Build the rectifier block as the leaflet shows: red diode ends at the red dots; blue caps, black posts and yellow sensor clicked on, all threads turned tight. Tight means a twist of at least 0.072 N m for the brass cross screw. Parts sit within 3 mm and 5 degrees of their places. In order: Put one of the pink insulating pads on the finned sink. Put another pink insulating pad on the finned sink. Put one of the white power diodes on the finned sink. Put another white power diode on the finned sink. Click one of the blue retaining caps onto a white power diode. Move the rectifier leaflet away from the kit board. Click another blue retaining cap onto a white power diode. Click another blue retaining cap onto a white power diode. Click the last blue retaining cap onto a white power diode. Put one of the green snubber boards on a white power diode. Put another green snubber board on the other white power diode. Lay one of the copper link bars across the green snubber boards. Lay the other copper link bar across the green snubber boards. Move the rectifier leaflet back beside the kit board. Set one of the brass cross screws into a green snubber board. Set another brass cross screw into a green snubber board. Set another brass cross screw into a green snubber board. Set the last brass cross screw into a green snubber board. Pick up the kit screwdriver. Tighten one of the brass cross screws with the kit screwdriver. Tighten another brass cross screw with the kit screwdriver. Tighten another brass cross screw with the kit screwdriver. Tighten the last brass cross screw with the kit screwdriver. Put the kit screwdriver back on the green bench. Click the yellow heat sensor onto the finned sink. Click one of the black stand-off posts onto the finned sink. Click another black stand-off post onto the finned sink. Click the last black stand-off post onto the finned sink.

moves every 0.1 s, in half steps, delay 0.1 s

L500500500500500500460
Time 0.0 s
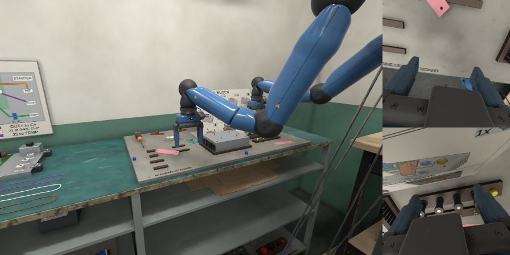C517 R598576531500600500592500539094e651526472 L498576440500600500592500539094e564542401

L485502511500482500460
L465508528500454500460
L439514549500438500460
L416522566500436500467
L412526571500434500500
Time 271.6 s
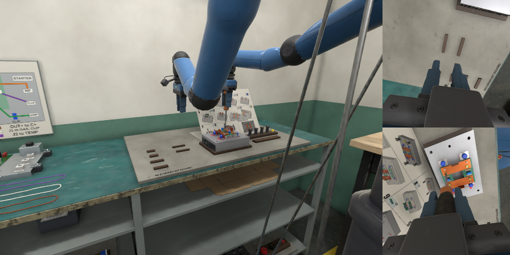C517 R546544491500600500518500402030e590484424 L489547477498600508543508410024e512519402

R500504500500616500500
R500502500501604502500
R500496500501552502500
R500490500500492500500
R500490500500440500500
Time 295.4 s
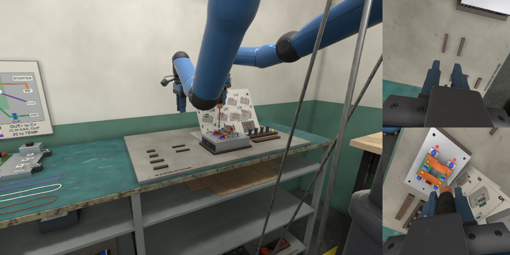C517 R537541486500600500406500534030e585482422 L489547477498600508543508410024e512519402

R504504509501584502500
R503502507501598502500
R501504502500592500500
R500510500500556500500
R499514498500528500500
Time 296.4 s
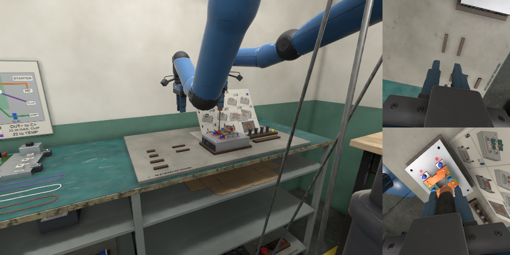C517 R538544488500600500512500599030e585480423 L489547477498600508543508410024e512519402

R502502499500612500500
R502502499500612500500
R500502500500614500500
R500502500500614500500
R500502500500612500500
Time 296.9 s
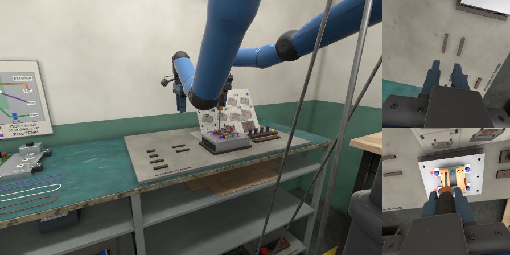C517 R538544488500600500593500537030e585481423 L489547477498600508543508410024e512519402

R500502500500612500500
R500502500500612500500
R502502499500612500500
R502502499500614500500
R500502500500614500500
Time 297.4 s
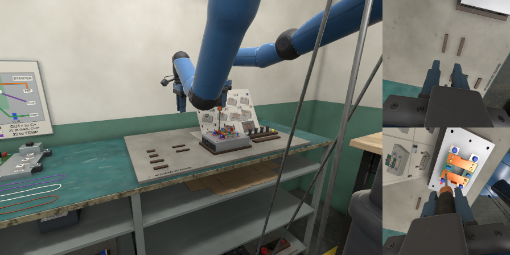C517 R538544488500600500577500436030e585480423 L489547477498600508543508410024e512519402

R500502500500612500500
R500502500500612500500
R500502500500612500500
R500502500500612500500
R500502500500604500500
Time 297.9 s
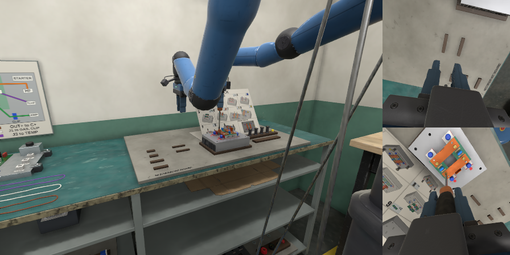C517 R538544488500600500479500402030e585479424 L489547477498600508543508410024e512519402

R500496500500552500500
R500488500500492500500
R500488500500440500500
R502494499500404500500
R501498497500392500500
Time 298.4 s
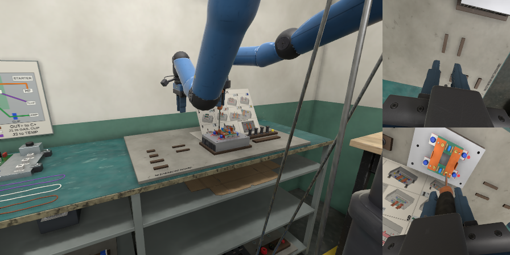C517 R537543488500600500449500414030e585479424 L489547477498600508543508410024e512519402

R499498498501390502500
R500498500500390500500
R502500499500390500500
R500498500500390500500
R502500499500390500500
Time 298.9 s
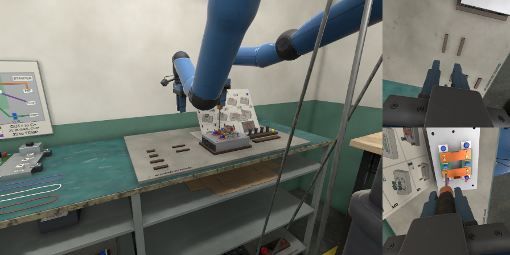C517 R538542488500600500556500417030e585481423 L489547477498600508543508410024e512519402

R500496500500390500500
R502498499500390500500
R500498500500390500500
R502500499500390500500
R500498500500390500500
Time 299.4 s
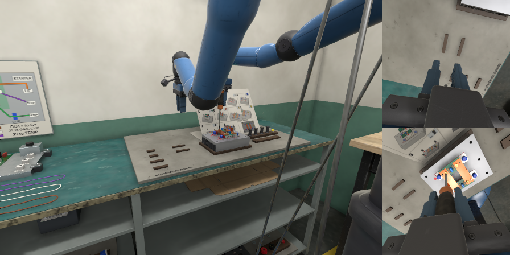C517 R538543488500600500600500508030e585481423 L489547477498600508543508410024e512519402

R499500498500390500500
R499498498502390499500
R502498499502390499500
R500498500500390500500
R500498500500390500500
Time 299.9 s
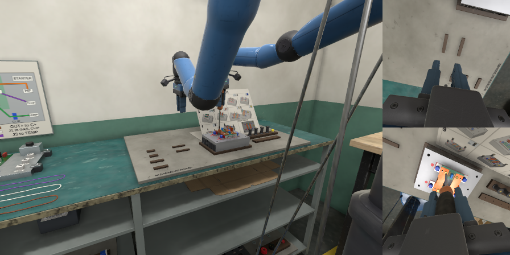C517 R538543488500600500543500590030e585481423 L489547477498600508543508410024e512519402

R500498500500390500500
R500500500500388500500
R500498500502390499500
R500500500502396499500
R499506498500430500500
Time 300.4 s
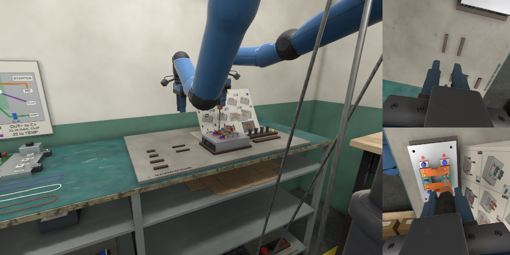C517 R538542488500600500442500582030e585480423 L489547477498600508543508410024e512519402

R501512497500468500500
hold
R500502500
R500502500500500500500
hold
